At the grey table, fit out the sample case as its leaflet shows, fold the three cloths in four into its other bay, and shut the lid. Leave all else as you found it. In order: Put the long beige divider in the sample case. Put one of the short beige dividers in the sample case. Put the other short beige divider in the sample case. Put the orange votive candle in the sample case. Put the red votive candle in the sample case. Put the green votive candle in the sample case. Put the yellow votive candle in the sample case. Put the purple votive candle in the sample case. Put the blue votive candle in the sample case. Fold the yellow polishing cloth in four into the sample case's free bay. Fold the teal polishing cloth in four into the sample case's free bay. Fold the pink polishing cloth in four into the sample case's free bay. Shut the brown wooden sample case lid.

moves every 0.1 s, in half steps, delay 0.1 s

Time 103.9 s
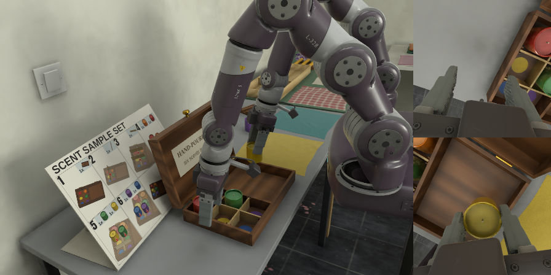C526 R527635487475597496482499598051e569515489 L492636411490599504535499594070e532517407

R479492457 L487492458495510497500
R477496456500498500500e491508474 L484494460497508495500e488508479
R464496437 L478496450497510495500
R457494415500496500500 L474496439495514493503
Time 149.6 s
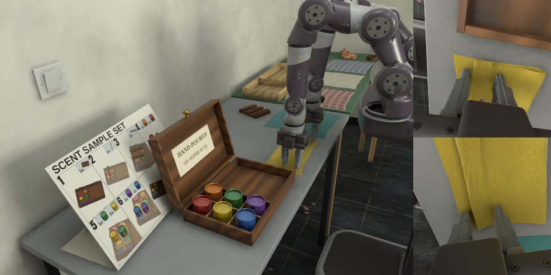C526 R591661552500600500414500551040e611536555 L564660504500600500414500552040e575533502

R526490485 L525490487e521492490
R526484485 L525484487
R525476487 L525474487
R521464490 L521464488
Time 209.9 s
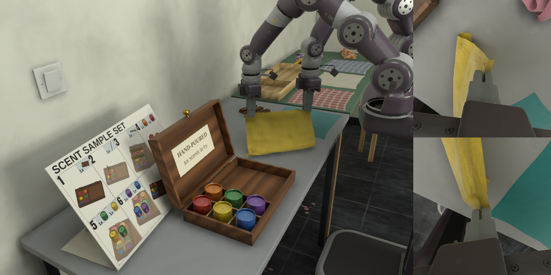C526 R587627554500600500484500599002e628515560 L532626544499600500484500599002e576523518

R510420492 L510416490
R510428492 L508424491
R508438491 L508434491500500500500
R508448493 L506444493
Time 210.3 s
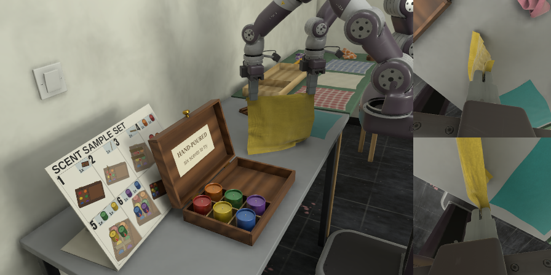C526 R589609551500600500484500599002e641506561 L534609542499600500484500599002e585513512

R505460495 L505458495
R505470497 L505470497
L502484498
L502492500
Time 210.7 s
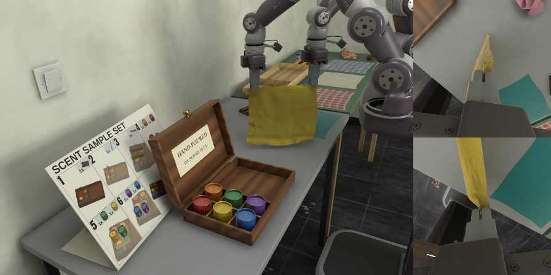C526 R589603551500600499484501599002e645504561 L535602541499600500484500599002e587510510

R502500500 L502498500
hold
hold
hold
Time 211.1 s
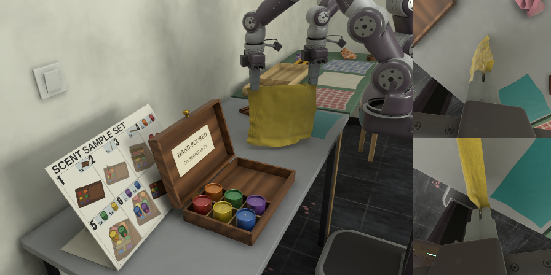C526 R589603551500600499484501599002e645504561 L535602541500600500484500599002e587510510

hold
L502500498
hold
hold
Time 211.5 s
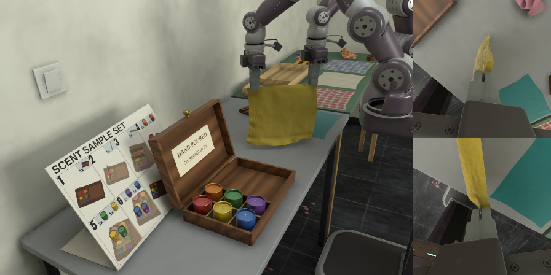C526 R589603551500600499484501599002e645504561 L535602541500600500484500599002e587510510

hold
hold
hold
hold
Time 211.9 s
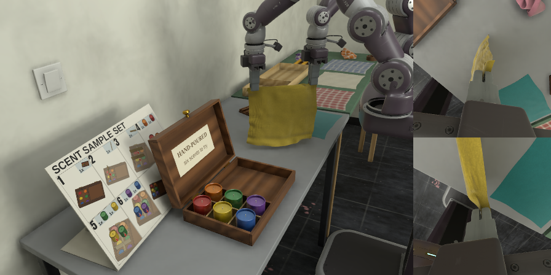C526 R589603551500600499484501599002e645504561 L535602541500600500484500599002e587510510

hold
hold
hold
hold
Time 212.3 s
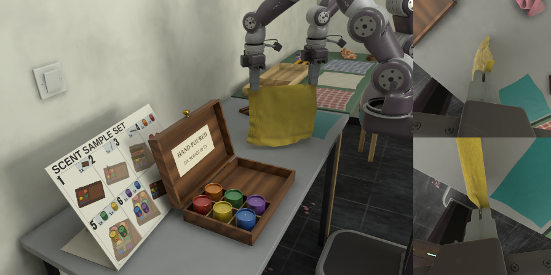C526 R589603551500600499484501599002e645504561 L535602541500600500484500599002e587510510

hold
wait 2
R509498498500494500500 L513498486500494500500
R514498493500486500500 L525498471500486500500
R519498490502478500500 L539498453500478500500
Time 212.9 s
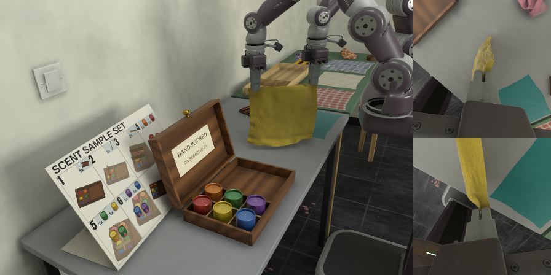C526 R590603550500600499481501598002e645504561 L536602539500600500481500598002e588510510

R523498487502472500500 L550496441500472500500
R525498487500468500500 L555496434500468500500
R527498487498466500500 L558498433498466500500
R527498487500466500500 L558500431498464498500
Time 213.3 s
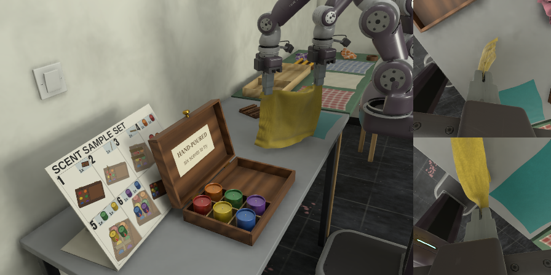C526 R595603547500600500458500591002e649502560 L547602525499600500459499591002e598503501

R525500487500466500500 L558500431498464498500
R526500485500466500500 L558498431498466500500
R526498485500468500500 L556498432498466500500
R525498489500470500500 L553498436498468500500
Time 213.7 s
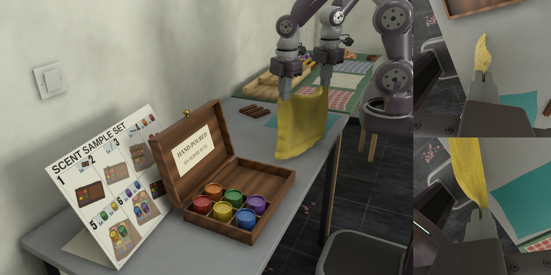C526 R599603545500600500439500580002e651502560 L558602513499600500440499580002e606499495

R523498491500472500500 L547498443498472498500
R518500492500478500500 L538498455498478498500
R514500493500482500500 L530498464498482500500e536502485
R509498496498486500500 L522498474500486500500
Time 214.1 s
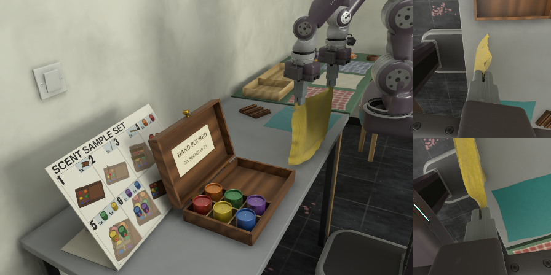C526 R604603542500600500425500566002e655501560 L567602501500600500425500566002e617497489

R506500499500492500500 L514500483500490500500
R499508506500496498500 L501508496
R487520512 L488520510
R473536523500500500500e460510497 L473536523
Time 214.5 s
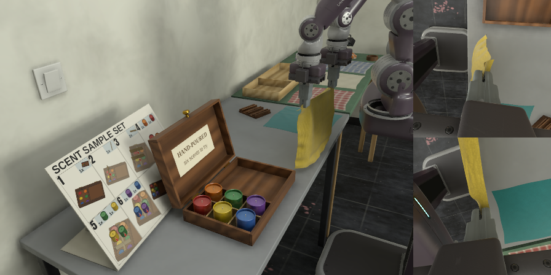C526 R603605543501600500422501563002e653502560 L568604499500600500422500563002e616498489

R465548531e447516497 L465548529
R460554534e441522499 L460554534
R459558536e438530503 L457556536
R459558536e438534505 L459556536
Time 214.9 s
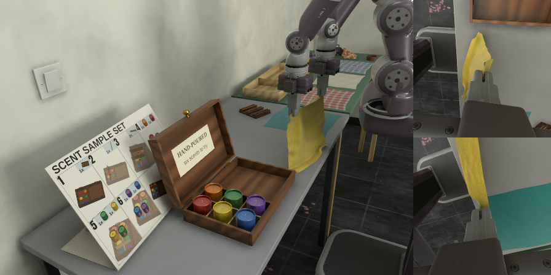C526 R596614549501600499422501563002e644505559 L561614505501600499422501563002e604501493

R459558536e439536507 L460556534
R459558536e439538509 L460556534
R459558536e440542512 L459558536
R459558536e442544514 L457556536
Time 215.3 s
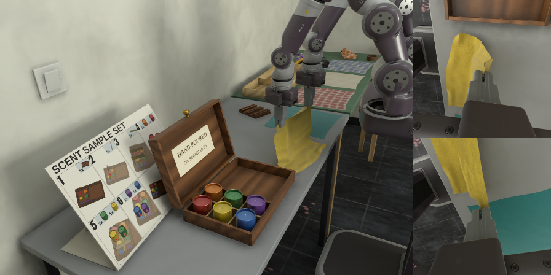C526 R587627556501600499422501563002e631513561 L552626512501600499422501563002e589508500

R459556536 L457556536
R459554536 L457554536
R457554538 L459554538
R457554538 L457554538
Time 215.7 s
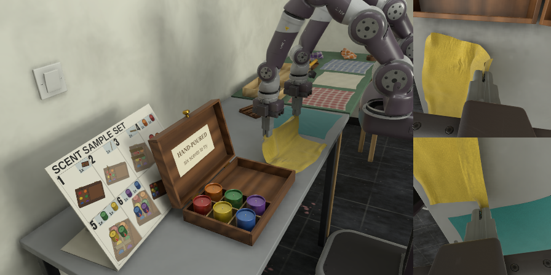C526 R577640564501600499422501563002e617525565 L542640520500600499422501563002e574521508

R457554538 L457554538
R457554538 L457552538
R455554539 L457552538
R457552538 L457550538
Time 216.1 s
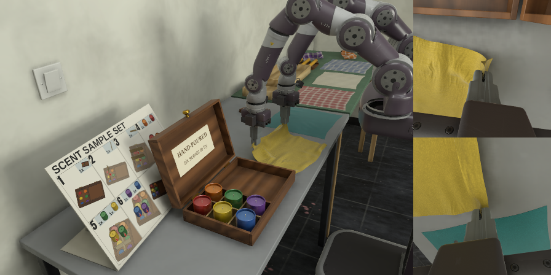C526 R567652572501600499422501563002e608537570 L533651528500600499422501563002e566534514

R459550536 L459548536
R465544529 L467542530
R475536523 L475536523
R483526515 L482528517
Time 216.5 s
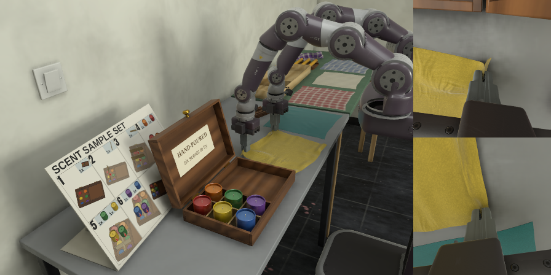C526 R560662578501600499422501563002e603549574 L525661534500600499422501563002e561545518

R490518510502500502510 L489518512500500500510
R492508510 L492508509
R492502510500500500512 L492500509500500502517
R490502510 L492500510
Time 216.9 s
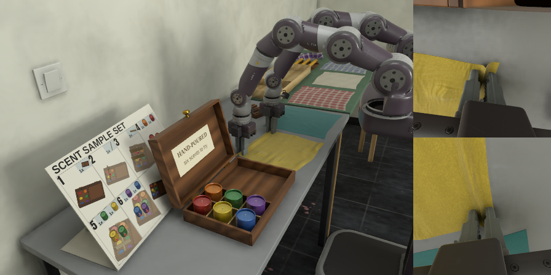C526 R558664580500600500422500563023e602551575 L523664536500600499422501563023e560549519

R490502510500500500512 L490500510500500500512
R492502510 L490498510
R492500509 L492498509
R495488505 L495486505
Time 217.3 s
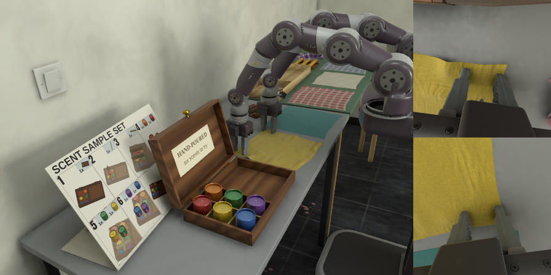C526 R555664582501600500422501563036e601554576 L520664538500600499422501563036e559551520

R502474500 L500472500
R512458492 L510456494
R520450484500500502503 L521450486502500500503
R532454474 L534454475
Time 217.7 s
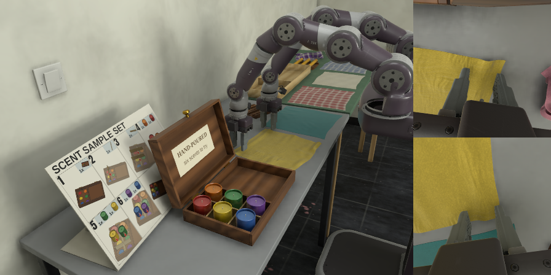C526 R556658581500600500422500563037e602550576 L521658537500600499422500563036e561547519

R542464468 L542464466500500500500
R544474469 L542472466
R539478472 L537478471
R531482478 L529484478
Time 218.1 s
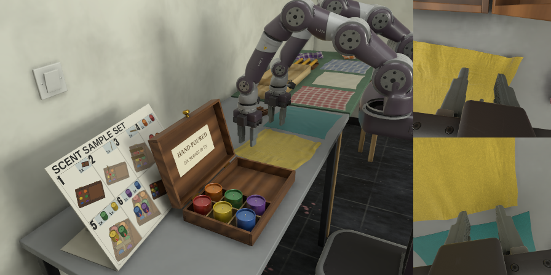C526 R564651575500600500422500563039e607539572 L529651531500600500422500563039e565536515

R522486484 L522486484
R514494491 L514492493
L507496497
hold
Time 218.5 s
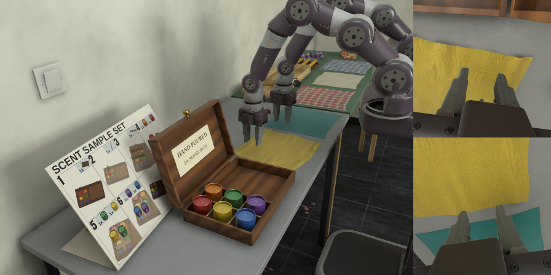C526 R567649572500600500422500563039e609535570 L532649528500600500422500563039e567532513

hold
hold
R512506492 L511506494
R522514484500500500497 L523514489500500500497
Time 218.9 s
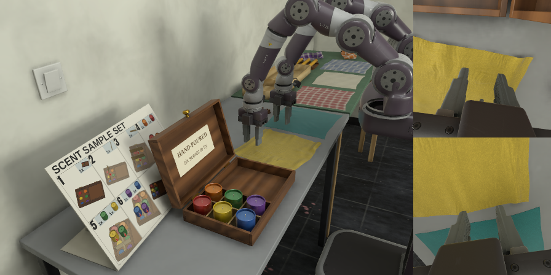C526 R567649572500600500422500563039e609535570 L532649528500600500422500563039e567532513

R532522476 L532522482
R535528473 L535528481
R532536476 L530538482
R522542482 L523542487
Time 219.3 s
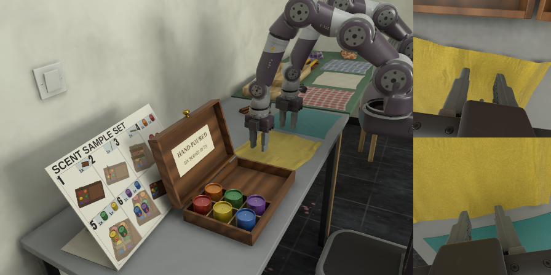C526 R574655567500600500422500563036e609536567 L538654524500600500422500563036e567533513

R512542490 L514540493
R505534497 L504534499
R504524501 L502526500
R504516501 L502516500500500502500
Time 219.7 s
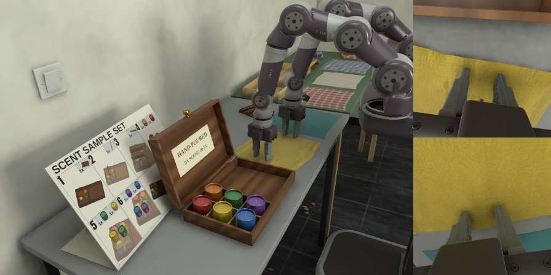C526 R576664565500600500422500563036e606543566 L540663523501600500422501563036e563540514

R502508500 L502506500
hold
hold
R502506500500500500490 L502504500500500500490
